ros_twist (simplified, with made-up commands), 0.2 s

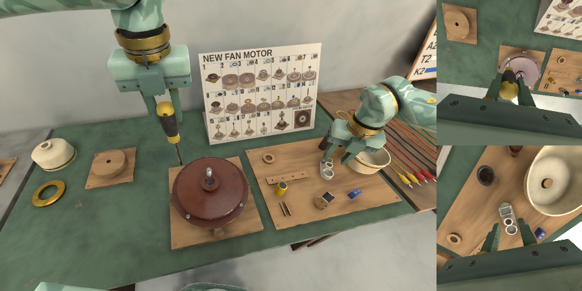R 509 -311 64, 1 0 -100, -30 -95 0, 39. L 423 134 264, 2 0 -100, 23 -97 1, 31. Base. Head 6 50. Camera 162 8 496, 64 6 -77, 10 -100 0

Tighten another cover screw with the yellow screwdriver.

right_twist: {linear: {x: 0.000, y: 0.000, z: 0.000}, angular: {x: 0.00, y: 0.00, z: 0.00}}
right_gripper: {position: 0.039}
left_twist: {linear: {x: 0.000, y: -0.001, z: 0.113}, angular: {x: 0.03, y: -0.04, z: 2.02}}
left_gripper: {position: 0.022}
cmd_vel: {linear: {x: 0.000, y: 0.000}, angular: {z: 0.00}}
head: {pan: 0.00, tilt: 0.00}
